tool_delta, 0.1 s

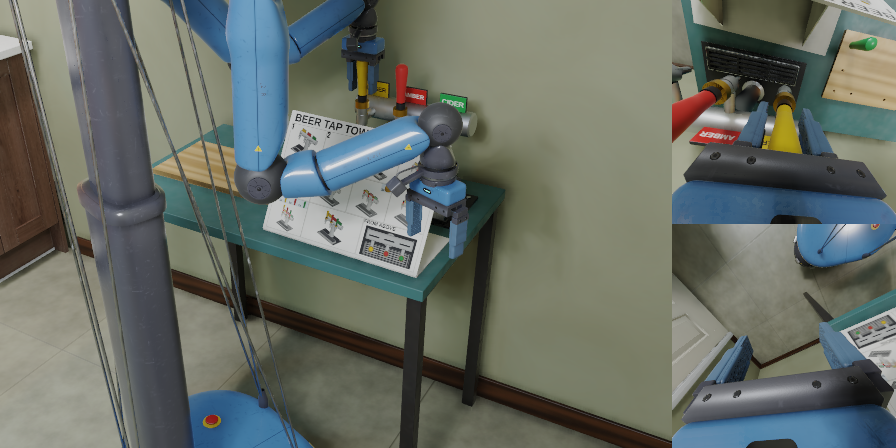R 176 729 1197, 2 100 0, -64 1 76, 94. L 62 663 1814, 0 100 0, -87 0 49, 44. Base. Camera 969, 0 50 86, 100 1 0

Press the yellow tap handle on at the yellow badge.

R500500500 L500500500499500500506 B500500500
